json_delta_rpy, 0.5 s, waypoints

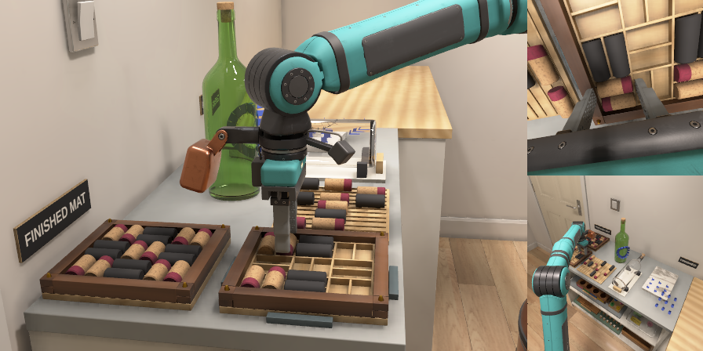R 638 639 42, 0 0 -100, -21 98 0, 57. Camera 338 1398 405, 38 -87 -32, -92 -39 -3

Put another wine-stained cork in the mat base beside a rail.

{"arm": {"position": {"x": -5.9, "y": -25.6, "z": 19.4}, "rotation": {"roll": 0.0, "pitch": 0.0, "yaw": 8.6}}}
